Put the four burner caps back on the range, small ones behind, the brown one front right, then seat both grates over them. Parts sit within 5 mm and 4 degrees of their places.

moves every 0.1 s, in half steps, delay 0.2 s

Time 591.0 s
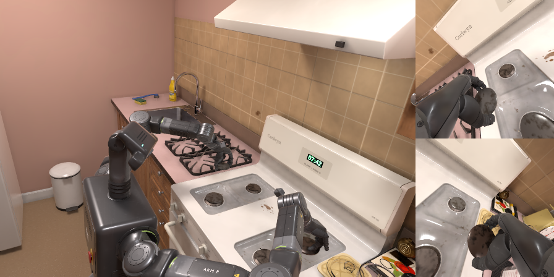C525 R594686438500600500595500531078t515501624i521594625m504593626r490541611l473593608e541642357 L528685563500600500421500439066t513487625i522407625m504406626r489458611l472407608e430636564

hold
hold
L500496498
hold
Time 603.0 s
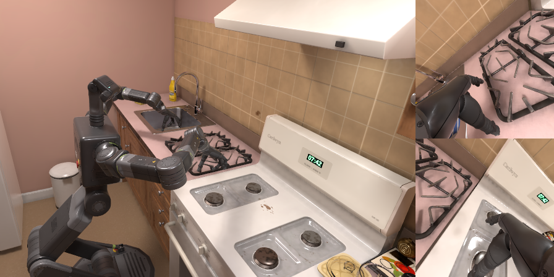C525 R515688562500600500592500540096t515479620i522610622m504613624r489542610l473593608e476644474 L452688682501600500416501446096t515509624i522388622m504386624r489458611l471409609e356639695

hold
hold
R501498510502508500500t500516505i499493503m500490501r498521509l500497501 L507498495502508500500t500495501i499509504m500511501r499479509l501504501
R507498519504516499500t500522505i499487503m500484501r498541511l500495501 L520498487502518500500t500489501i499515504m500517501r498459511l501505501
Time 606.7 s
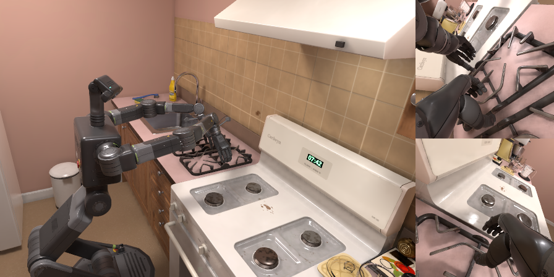C525 R535698614515597518549509414056t515512624i521583626m504582625r487583621l473585609e481648556 L513699650515597518450492586056t515489624i521418626m504418625r487417621l472415609e420652668

L497496496
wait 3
R499512494 L499512496502502500500
R501528492500500498500 L501528492
R501536492 L501536494
R499534496 L499532496
R499528496 L498530498
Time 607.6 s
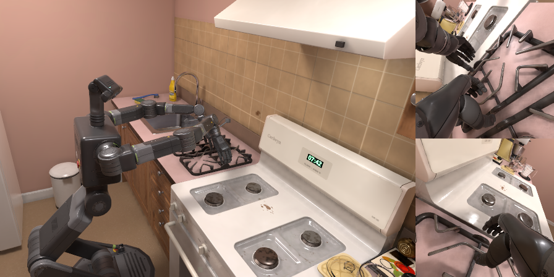C525 R536701613515597518549508413056t515512624i521583626m504582625r487583621l473585609e481649555 L514701649515597519451491587056t515489624i521418626m504418625r487417621l472415609e420654667

R497526496 L496526499e502510500
R498514498 L496514501
hold
hold
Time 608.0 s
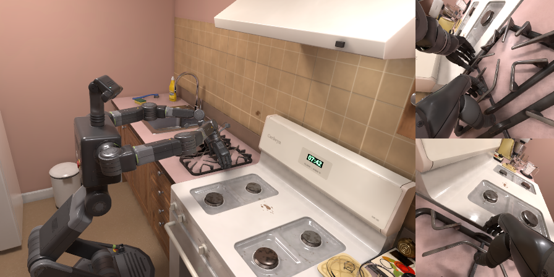C525 R536707612516597518550508413056t515512624i521583626m504582625r487583621l473585609e482653554 L514708649515597519451491587056t515489624i521418626m504418625r487417621l472415609e420657667

hold
Rt500503500i500498500m500497500r500497500l500497500 Lt500497500i500502500m500503500r500503500l500504500
Rt500505500i500496500m500495500r500495500l500495500 Lt500495500i500505500m500505500r500505500l500507500
Ri500496500m500495500r500495500l500495500 Lt500495500m500505500r500505500l500507500
Rt500504500i500495500m500495500r500495500l500495500 Lt500496500i500505500m500505500r500505500l500507500
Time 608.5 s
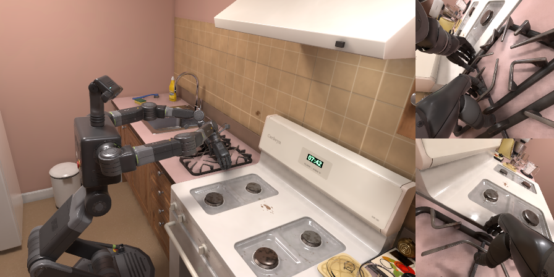C525 R536709612516597518550508414055t515512624i521582626m504582625r487582621l473584609e482653555 L514709649516597518451492587055t515488624i521418626m504418625r487418622l472416609e420657668

Rt500504500i500495500m500495500r500495500l500495500 Lt500496500i500505500m500505500r500505500l500506500
Rt500499500i500494500m500495500r500495500l500495500 Lt500496500i500505500m500505500r500505500l500506500
Ri500494500m500495500r500495500l500495500 Lt500496500i500505500m500505500r500505500l500506500
Ri500494500m500495500r500495500l500495500 L500500498t500501500i500506500m500505500r500505500l500505500
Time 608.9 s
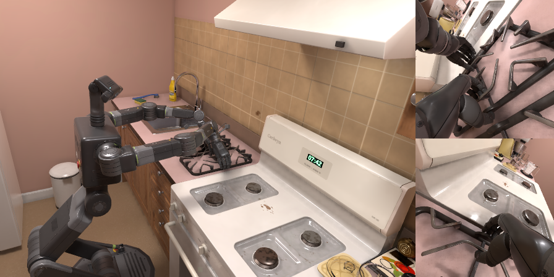C525 R536709613516597518550508414044t515517624i521576626m504575625r487575621l473577609e482653555 L514709649516597518451492587044t515483625i521423626m504425625r487425622l472426609e420657668

Ri500493500m500498500r500495500l500495500 Li500506500m500500499r501500500l500505500
Rt500502500i500498500r500495500l500494500 Li500506500m500499500r500499500l500505500
Rt501514498i500493498m500497499r500499500 Li500503500l501505500
Rt502527494i500487496m500494498r500497499 Lt501486498i500506499m500504500r500502500l501499500
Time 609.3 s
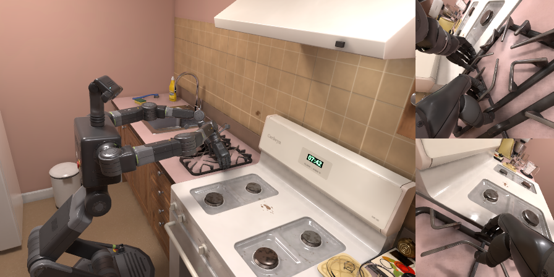C525 R536709612516597518549508413040t515515624i521570626m504570626r487569621l472570609e482653555 L514709648516597518451491587040t515484625i521429626m504429625r488429622l472433609e420657667

Rt503534490i500483494m500491497r500495499 Lt502473494i500512497m500508498r500503499
Ri499482494 Lt503465490i500518495m500510497r500505499
R498496498t503533491i499480494m501489497l500498500 L498498500i499518494
R498488498r501494498 L498490500t503466490i499520494m501511497l500501500
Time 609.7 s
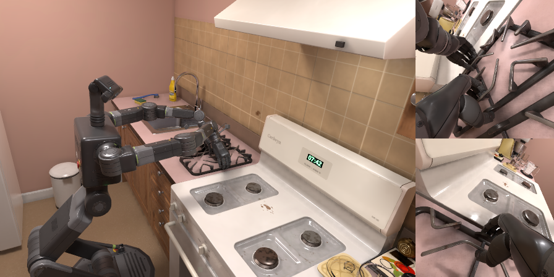C525 R536709612516597518550508414036t515518624i521569626m504570625r487569622l472566609e482653555 L514709648516597518451492587037t515481624i521430626m504429625r488428622l473434609e420657667

R498476498 L498480500
R498464498 L498466498
R495450497e494470503 L494452497
R484442490 L482440490
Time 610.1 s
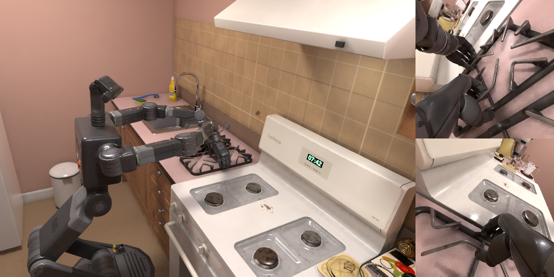C525 R536708613515597518550508414036t515518624i521569626m504569626r488569622l472564609e482653555 L514708649515597518451491587036t516480625i521430626m504429626r487429622l473434609e420657667

R469436484 L472436486
R456454478 L459452480
R450474477500502502500 L452474476500500500500
R457492480500502502500 L457492480
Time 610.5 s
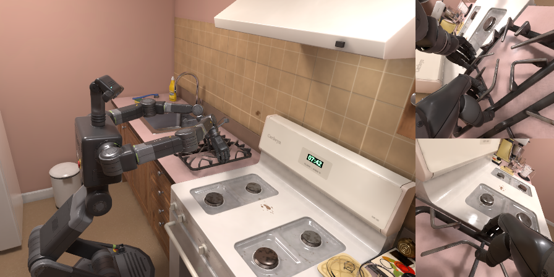C525 R534699612516597518550508414036t515518624i521569626m504569626r488569622l472564609e483647552 L512700648515597518451491587036t516480625i521430626m504429626r487429622l473435609e418652670

R470490486 L470492488500500500500t501466489r501505499e486494514
R482490490 L483492492e495494505
Le504494497
hold
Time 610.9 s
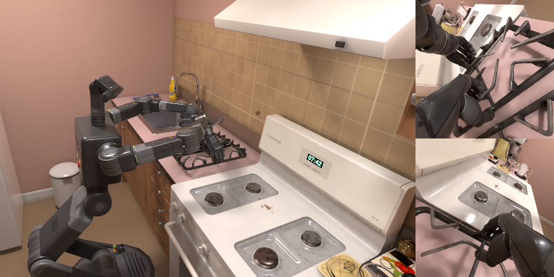C525 R525697608516597518549508413036t515518624i521569626m504569626r488569621l472564609e485645546 L503698644516597518452491587036t516480625i521430626m505429626r488429622l473435609e412650676

hold
hold
hold
hold
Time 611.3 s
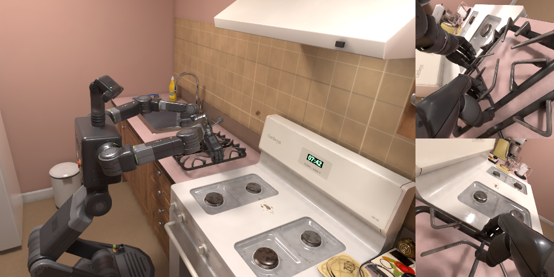C525 R525697608515597518549508413036t515518624i521569626m504569626r488569621l472564609e485645545 L503698644516597518452492587036t516480625i521430626m505429626r488429622l473435609e411649676

L494488499
R495488497
hold
hold
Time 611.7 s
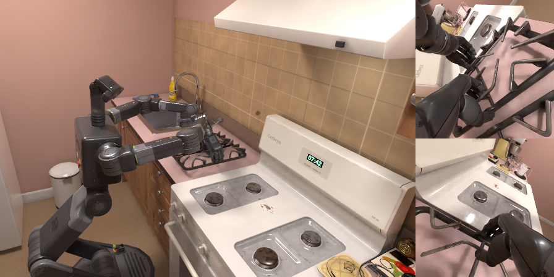C525 R525697608515597518549508413036t515518624i521568626m504569626r488569621l472564609e485645545 L503698644516597518452492587036t516480625i521430626m505429626r488429622l473435609e411649676

hold
B500499500
B500495500
B500489500
B499482500
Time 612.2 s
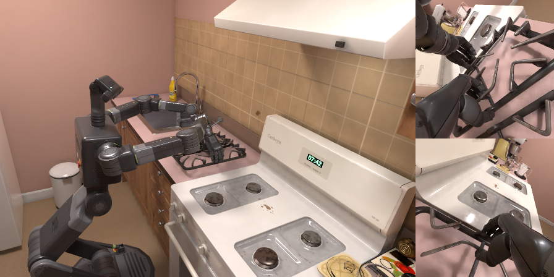C525 R525697608515597518549508413036t515518625i521568626m504569626r488569621l472564609e485645545 L503698644516597518452492587036t516480625i521430626m505429626r488429622l473435609e411649676

B499476500
L499490490 B499471500
B499466500
B498461500
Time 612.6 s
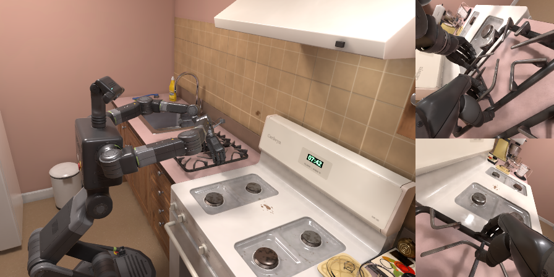C525 R528697602515597518549508413036t515518625i521568626m504569626r488569621l472564609e488645538 L506698638516597518452492587036t516480625i521430626m505429626r488429622l473435609e414649670

B498456500
B498452500
B498447500
B498443500
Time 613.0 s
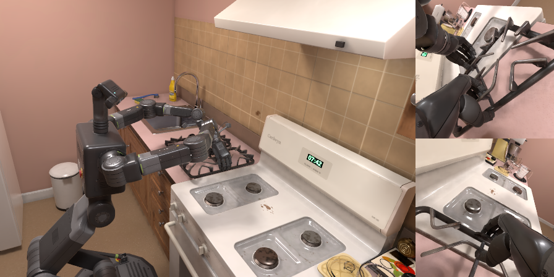C525 R535697587515597518549508413036t515518625i521568626m504569626r488569621l472564609e495645524 L513698623516597518451492587036t516480625i521430626m505429626r488429622l473435609e421649655

R497490494 B498440500
L497490496 B497438501
B497435501
B497433500
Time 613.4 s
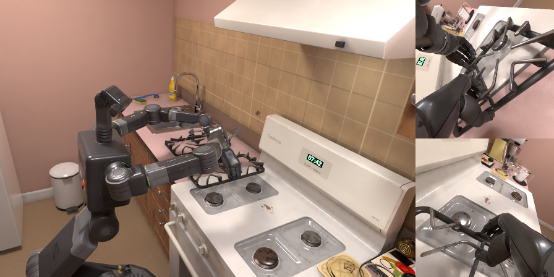C525 R546697564515597518549508413036t515518625i521568626m504569626r488569621l472564609e506645502 L524698601516597518451492587036t516480625i521430626m505429626r488429622l473435609e432649633

Rt503534490i499482495m500489496r500495499 B498431500
Lt500467489m500512496 B498431500
B497431500
B497430500
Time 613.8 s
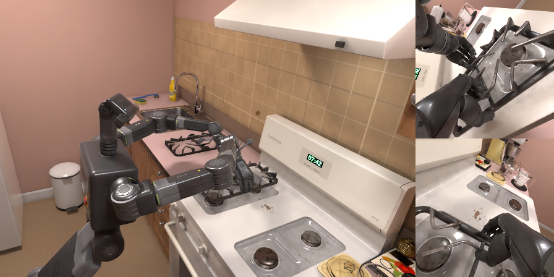C525 R559697538515597518549508413036t515518625i521568626m504569626r488569621l472564609e519645475 L537698575516597518451492587036t516480625i521430626m505429626r488429622l473435609e445649606

B497430501
B497432500
B497434500
B498436500
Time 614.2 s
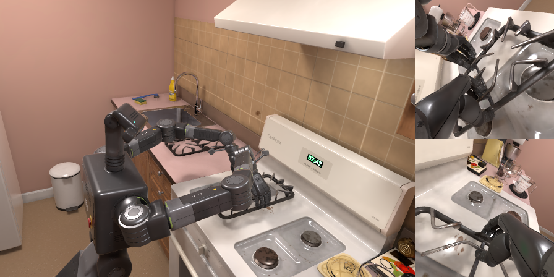C525 R572697511515597518550508413036t515518624i520569626m504569626r487569622l472564609e532645448 L550698547516597518451492587036t515480625i521430626m504429626r488429622l473435609e458649579

B498440501
B498442500
B498444500
B498448500
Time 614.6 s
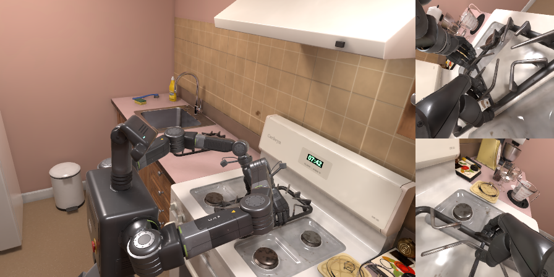C525 R585697485515597518549508413036t515518624i520569626m504569626r487569622l472564609e545645423 L563698522515597518451491587036t515480625i521430626m504429626r488429622l473435609e470649554

B498453500
B498458500
B498463500
B499468501
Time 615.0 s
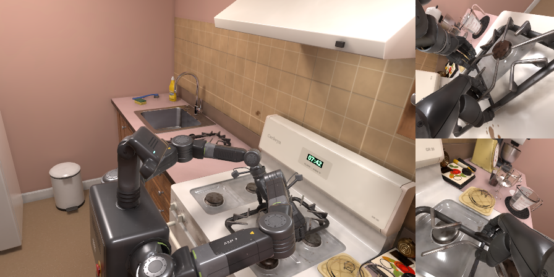C525 R595697465515597518550508414036t515518624i520569626m504569626r487569622l472564609e555645402 L573698501515597518451491587036t515480625i521430626m504429626r488429622l473435609e481649533

B499474501
B499480500
B499485500
B500491500
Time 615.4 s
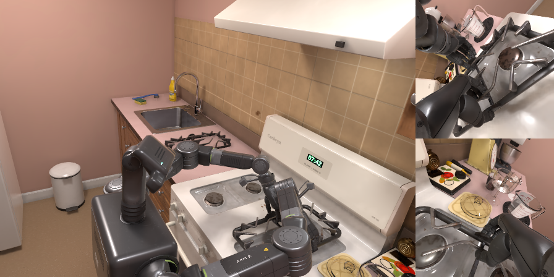C525 R601697452515597518550508414036t515518624i520569626m504569626r487569622l472564609e561645390 L579698488515597518451491587036t515480625i521430626m504429626r488429622l473435609e487649520

hold
hold
hold
hold
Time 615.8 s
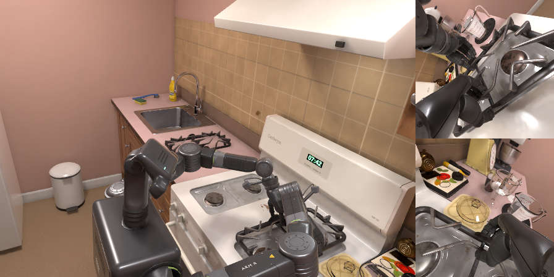C525 R603697448515597518550508414036t515518624i520569626m504569626r487569622l472564609e563645386 L581698484515597518451491587036t515480625i521430626m504429626r488429622l473435609e489649516

hold
R497492494 L497492494
R499504492 L499504492
R502518488500500502500 L500516488500498502500
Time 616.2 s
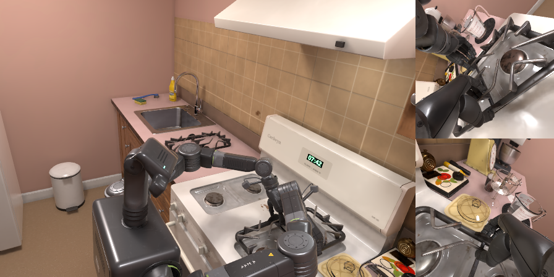C525 R603697449515597518550508414036t515518624i520569626m504569626r487569622l472564609e563645386 L581698485516597518451492587036t515480625i521430626m504429626r488429622l473435609e489649517

R502526488 L502524488
R503524490502500502500 L503524490502500502500
R499518492502500502500 L499518494
R497510494 L495510495
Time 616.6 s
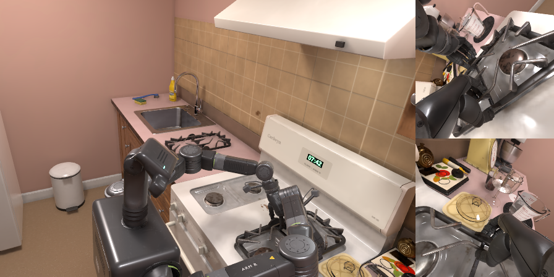C525 R604702447515597518550508414036t515518624i520569626m504569626r487569622l472564609e564647385 L582702483514597518451491587036t515480625i521430626m504429626r488429622l473435609e490652516

R495504497 L494506497500498500500
R496502499 L494506499
R496502499 L496504499
R495502497 L496504499
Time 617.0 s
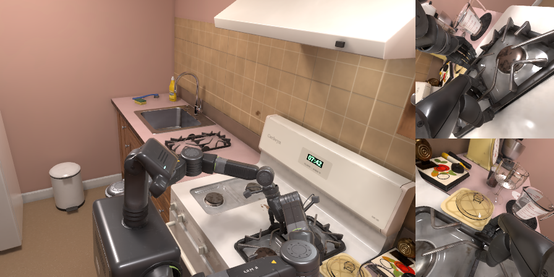C525 R604707447514597518550509414036t515518624i520569626m504569626r487569622l472564609e565650384 L582707483514597518451491587036t515480625i521430626m504429626r488429622l473435609e491654515

R495498497
hold
hold
hold
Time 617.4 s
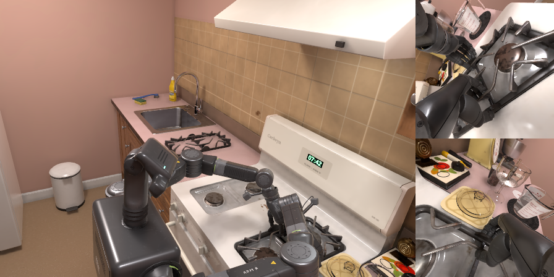C525 R604709447514597518550509414036t515518625i520568626m504569626r487569622l472564609e565651384 L582710483514597518451491587036t515480625i521430626m504429626r488429622l473435609e491656516

R497500496500500500500t501518497i500491498m500495498r500497499 L498498498t500483496i500511497m500506498r500502500
Rt499500500i500500501m500499500r500500501 Lt500501500i500501500m500501500r500501500
Rt500499500i500501500m500501500r500501500l500501500 Li500499500m500499500r500499500l500499500
Rt500499499i500502499m500502500r500502500l500502500 Lt500501500i500498500m500498500r500498500l500498500
Rt500500499i500502499m500503500r500503500l500503500 Lt500501500i500498500m500498500r500497500l500497500
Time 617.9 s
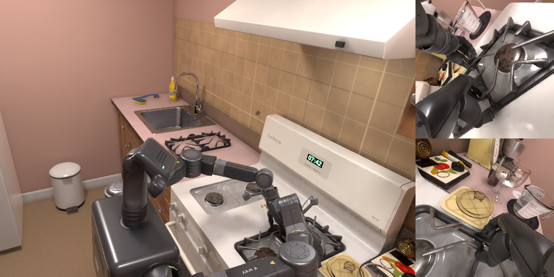C525 R604709446514597518550508414039t515515625i520569627m504569626r487568622l472564609e565652384 L582710483514597518450491586039t515483625i521429626m504429626r488428622l473435609e491656515

Rt500499500i500503500m500504501r500504500l500504500 Lt500502500i500497500m500497500r500497500l500496500
Rt500495500i500509500m500511500r500511500l500512500 Lt500506500i500493500m500493500r500492500l500487500
Rt500493500i500512500m500514500r500512500l500517500 Lt500507499i500491499m500491499r500490500l501487500
Rt500497500m500516500r500512500 Lt500504499r500494500
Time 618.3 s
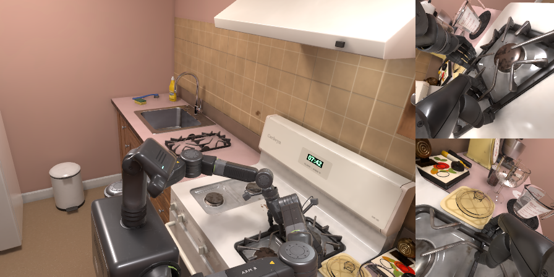C525 R604709446514597518550509414043t515514624i520572626m504571625r487571621l472569609e565652384 L582710483514597519450491586044t515484625i521426626m504425626r488425622l473430609e491656515

Rt500501500i500504500m500512500r500512500 Lt500501500i500497500l500495500
Rm500509500r500510500 Ll499496500
Rm500505500
R498496498m500502501r500503500 L500492498
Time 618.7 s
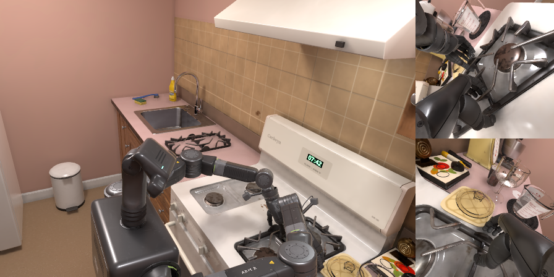C525 R604709447514597518550509414059t515510624i521582626m504585625r488584621l472584609e565652384 L582710483514597519450491586057t515489624i521418625m504418625r488417622l473418609e491656515

R498486498m500500501r500501500 L500484498
R498476498m500499501r500498500 L498472498
R498468498m500495500r500495500 L496466499e500480498
R498458498m500495500r500495500 L496456499e503474495
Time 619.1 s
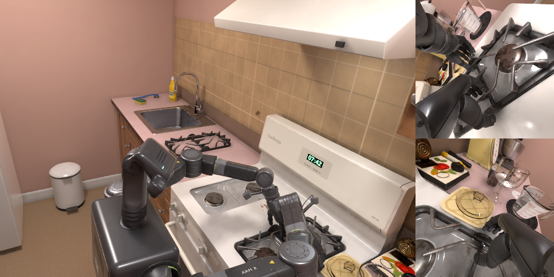C525 R604708447514597518550509414060t515511624i521582626m504588625r488589621l472584609e565651384 L582708483514597519450491586057t515489625i521418626m504417625r488417622l472415609e491655515

R498442498m500496500e494468503 L498442498e505472493
R500432498m500498500r500498500e492462503 L500434498e505472491
R500428500 L500428498e505468489
R498436500 L498434498e501474492
